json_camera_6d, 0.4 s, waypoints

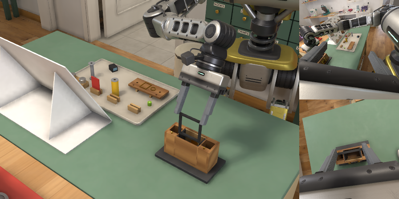R 103 38 945, -32 94 16, -79 -35 51, 65. L 433 -270 1043, -94 7 33, 31 -18 93, 110. Base. Camera 734, 0 -82 -57
{"right": {"position": [0.103, 0.038, 0.945], "rotation": [-0.531, -0.035, -0.846, -0.786, -0.353, 0.508], "gripper": 0.065}, "left": {"position": [0.433, -0.270, 1.043], "rotation": [-0.129, -0.981, -0.144, 0.315, -0.178, 0.932], "gripper": 0.110}, "base": [0.000, 0.000, 0.000]}

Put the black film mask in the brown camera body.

{"right": {"position": [0.103, 0.044, 0.949], "rotation": [-0.531, -0.035, -0.846, -0.786, -0.353, 0.508], "gripper": 0.055}, "left": {"position": [0.433, -0.270, 1.043], "rotation": [-0.129, -0.981, -0.144, 0.315, -0.178, 0.932], "gripper": 0.110}, "base": [0.000, 0.000, 0.000]}
